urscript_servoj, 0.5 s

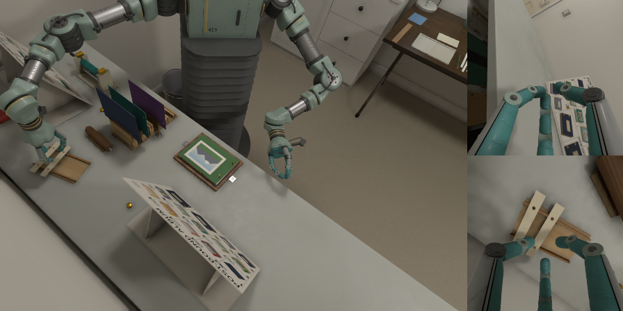R joints 80 65 -88 52 -118 97 76, 480 -634 74, 0 0 -100, 50 87 0, 39, tips 0 -27 147, 24 14 146, -24 14 147. L joints 55 37 -94 99 121 77 94, 648 164 80, 100 -6 -7, 8 10 99, 11, tips 0 24 146, 7 -4 146, -7 -3 146. Torso joints 362. Base. Camera 1130 -216 968, -54 19 -82, 16 98 12
servoj([1.3930, 1.1423, -1.5436, 0.8998, -2.0614, 1.6974, 1.3324]) # right
rq_move(185) # right
set_thumb([0.000, -0.027, 0.147]) # right
set_index([0.024, 0.014, 0.146]) # right
set_middle([-0.024, 0.014, 0.147]) # right
servoj([0.9527, 0.6419, -1.6340, 1.7256, 2.1053, 1.3428, 1.6322]) # left
rq_move(236) # left
set_thumb([0.000, 0.024, 0.146]) # left
set_index([0.007, -0.004, 0.146]) # left
set_middle([-0.007, -0.003, 0.146]) # left
set_torso([0.362])
set_base([0.000, 0.000, 0.0000])

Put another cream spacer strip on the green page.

servoj([1.2937, 1.1072, -1.5148, 0.8408, -2.0101, 1.6007, 1.3449]) # right
rq_move(186) # right
set_thumb([0.000, -0.028, 0.146]) # right
set_index([0.023, 0.014, 0.147]) # right
rq_move(240) # left
set_thumb([0.000, 0.025, 0.146]) # left
set_index([0.005, -0.003, 0.145]) # left
set_middle([-0.006, -0.003, 0.146]) # left
